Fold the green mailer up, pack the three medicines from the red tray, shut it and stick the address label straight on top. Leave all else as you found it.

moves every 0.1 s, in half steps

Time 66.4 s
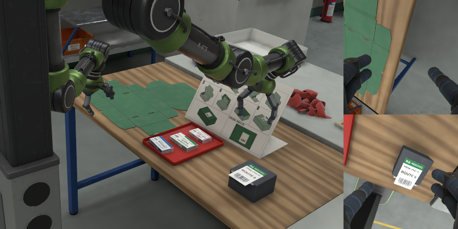C527 R583677596496600496592502460089t500447646i512554647m488554647e540609530 L445705655523589540442546432090t500553647i512447647m488447647e420653561

R667438443528570490500 L679456477506478457500t500509499
R667440443533568484500t500496499 L680458479502476456500t500503499
R667440443536568481500 L680458479499474456500
R658442446538566478500 L679456480495474455500
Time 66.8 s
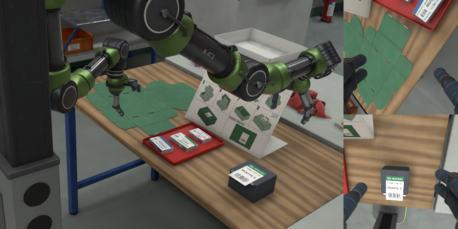C527 R609668588505599513572506430100t500441645i512558647m488558647e548612518 L473698653535581546462558427099t500559646i512442647m488442647e421653562

R649446448537562477500 L679456480489472455500
R615456458530548479500 L679456480485472457500
R571472472519530485500 L680456482481470459500
R533484487 L680458482477470460500
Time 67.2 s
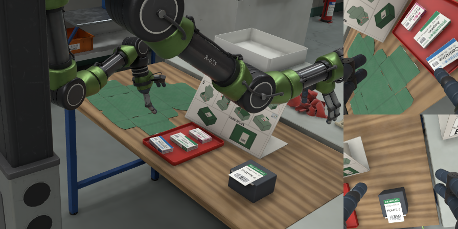C527 R626662583519595525553511416100t500441645i512558647m488558647e551615510 L500692650545576547487558420100t500559646i512442647m488442647e426652568

L680458482474470460500
R501496499501502499500 L680456482470468462500
L680456482465468464500
L680454482461466468500
